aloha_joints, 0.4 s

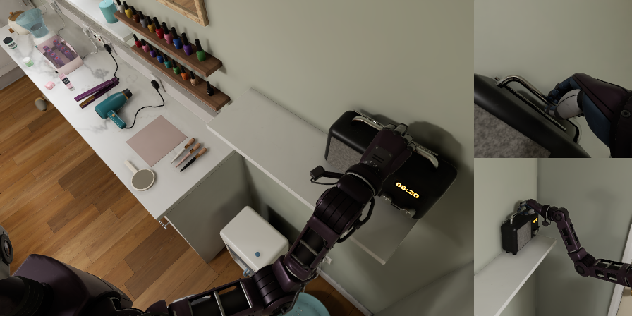R joints 59 36 11 86 24 -57 -4, 630 -462 179, 81 -24 -54, 52 -15 84, 4, tips 13 32 105, 20 49 106, 6 48 106, -9 34 56, -18 33 50. Torso joints 880. Camera 193 -436 711, 42 37 -83, 48 -86 -14
[1.027, 0.629, 0.194, 1.509, 0.414, -0.986, -0.067, 0.04, 0.013, 0.032, 0.105, 0.020, 0.049, 0.106, 0.006, 0.048, 0.106, -0.009, 0.034, 0.056, -0.018, 0.033, 0.050, 0.880]

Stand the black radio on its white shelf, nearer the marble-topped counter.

[1.038, 0.632, 0.191, 1.526, 0.410, -1.009, -0.059, 0.00, 0.017, 0.061, 0.088, 0.017, 0.033, 0.098, 0.003, 0.030, 0.096, -0.009, 0.034, 0.052, -0.018, 0.033, 0.047, 0.880]
